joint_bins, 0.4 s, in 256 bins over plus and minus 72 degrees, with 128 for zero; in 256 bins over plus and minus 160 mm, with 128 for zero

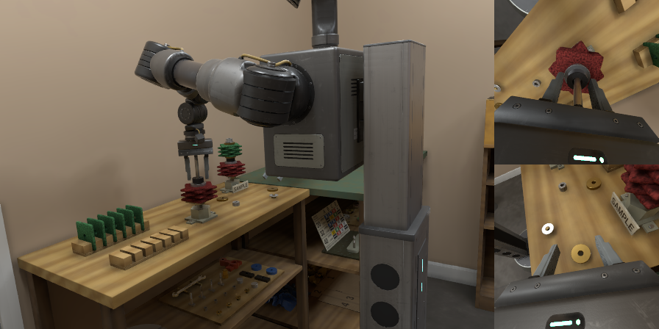R joints 92 72 -127 86 -27 47 -142, 469 -441 58, 14 75 -64, 98 -19 0, 68. L joints 106 -8 -111 79 -70 19 126, 520 -35 149, 0 0 -100, 78 62 0, 47. Torso joints 720. Base. Camera -313 910 418, 55 -82 -19, -84 -55 -6

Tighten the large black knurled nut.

128 128 128 128 128 128 128 157 126 129 131 128 126 126 173 74 128 128 128 128
